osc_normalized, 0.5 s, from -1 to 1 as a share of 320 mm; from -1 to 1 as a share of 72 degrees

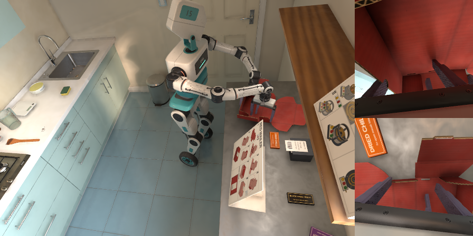R 603 -90 48, -2 -4 -100, -99 11 1, 124. L 499 -37 19, 4 -56 -83, 100 6 0, 104. Base. Camera 764 -1188 1279, -43 53 -73, 87 47 -17

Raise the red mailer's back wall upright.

[-0.103, 0.000, 0.112, -0.002, 0.008, 0.002, -0.13, 0.000, 0.000, 0.000, 0.000, 0.000, 0.000, -0.63, 0.000, 0.000, 0.000]
